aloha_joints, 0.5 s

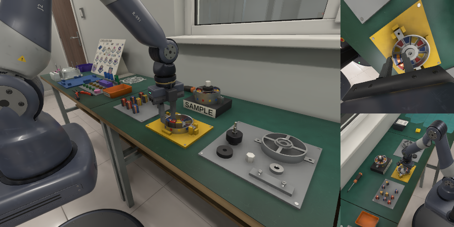R joints -2 34 106 0 40 93, 434 11 52, 0 0 -100, 100 -2 0, 30. Torso joints 428. Base. Camera 174 -464 343, 44 78 -45, 85 -52 -6
[-0.026, 0.594, 1.846, 0.006, 0.700, 1.616, 0.27, 0.428, 0.000, 0.000, 0.000]

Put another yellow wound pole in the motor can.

[-0.057, 0.550, 1.823, 0.003, 0.766, 1.666, 0.27, 0.428, 0.000, 0.000, 0.000]
